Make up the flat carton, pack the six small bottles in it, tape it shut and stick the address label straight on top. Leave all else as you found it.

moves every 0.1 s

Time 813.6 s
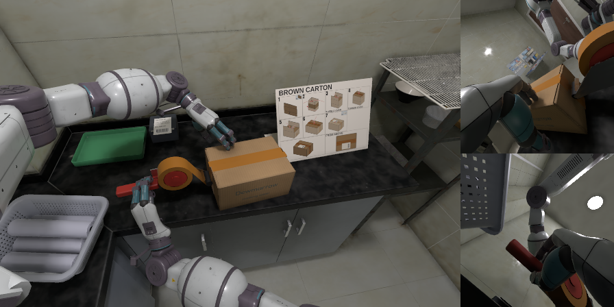C546 R430650361482499598486401497016t522540653i531577654m506575653e545647263 L487643407540591492431535563091t521498653i530387654m505387654e391568345 E520546

R502506501
R501506502
R501506501
R501506501
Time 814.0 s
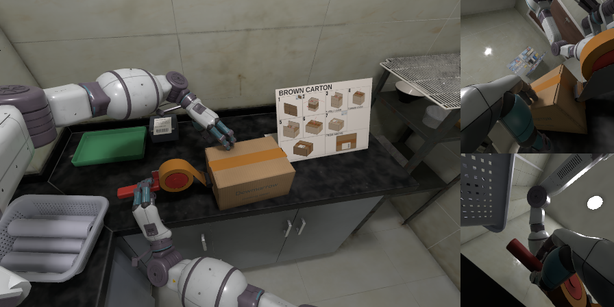C546 R431653361482499598486401497016t523540653i531577654m506575653e545647263 L487643407540591492431535563091t521498653i530387654m505387654e391568345 E520546

R501506501
R502506502 Li501512501
R501506502
R501506501
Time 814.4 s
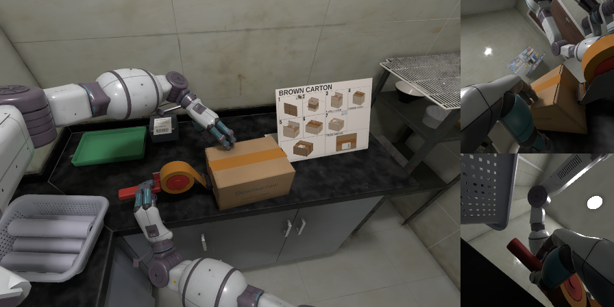C546 R431655361482499598486401497016t524540653i531578654m506574653e544647262 L487643407540591492431535563091t521498653i530387654m505387654e391568345 E520546

R501506501
R502506501
R502506502
R501505501t495534486i498477491
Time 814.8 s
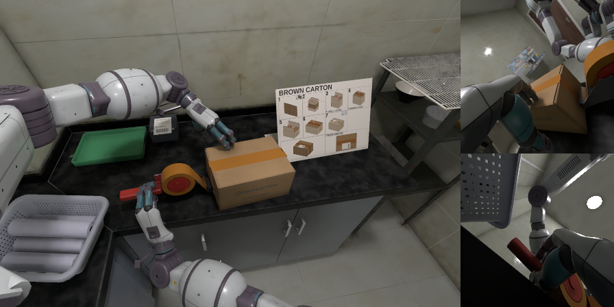C546 R431657361482499598486401497016t524540653i531578654m506574653e544647262 L487643407540591492431535563091t521498653i530387654m505387654e391568345 E520546

hold
R501501501 Li501512502
hold
hold
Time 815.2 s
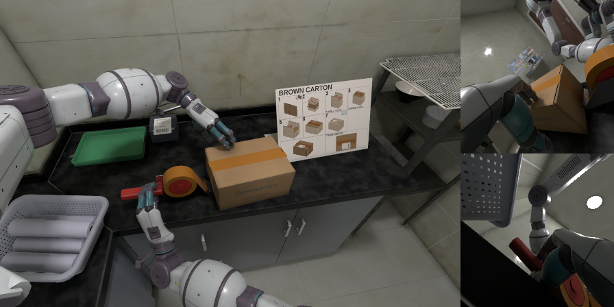C546 R432658362482499598486401497015t523540653i528578654m506574653e543647262 L487643407540591492431536563091t521498653i530387655m505387654e391568345 E520546

hold
R497499500501500496500 Li501511500
R494497500501500493500
R492496499502500491500t494534486i501476491m500496499
